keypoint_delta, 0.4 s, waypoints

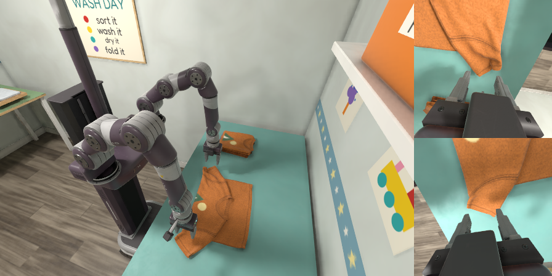R -89 781 367, -1 100 0, 95 1 -31, 59. L 29 783 772, -1 100 0, -95 -1 32, 56. Base. Camera 1662, 0 63 78, 100 0 0

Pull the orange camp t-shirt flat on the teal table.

R539482485504501498495500500 L530484495494499502506500499 B500500500
